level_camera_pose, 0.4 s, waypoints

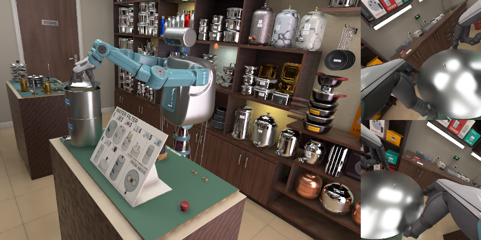R -536 275 1321, 5 97 -24, -94 -4 -35, 66, tips 14 -10 122, 15 99 125, 6 44 74. L -481 273 1178, -10 98 17, 94 4 35, 73, tips 12 12 121, 15 -108 123, 6 -44 75. Base. Camera 632, 2 34 94, 100 -7 0
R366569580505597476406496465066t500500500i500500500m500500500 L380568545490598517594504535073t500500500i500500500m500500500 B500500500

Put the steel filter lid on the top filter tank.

R367572579505597475407496465051t506503500i503492502m501500500 L380572546489598516594504535058t507496501i503498499
